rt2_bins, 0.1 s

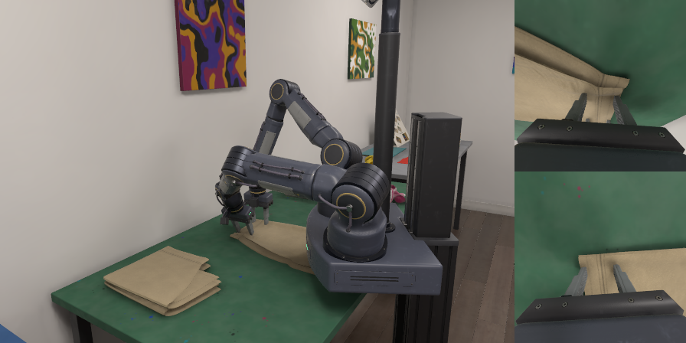R 359 -429 823, -4 -9 -99, -91 41 0, 49. L 407 -316 826, -19 -43 -88, 91 -41 0, 49. Base. Camera 210 1107 1416, 10 -97 -24, -100 -10 -2

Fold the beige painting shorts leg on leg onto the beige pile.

0 128 127 127 128 128 128 142 127 128 127 128 128 128 142 128 128 128
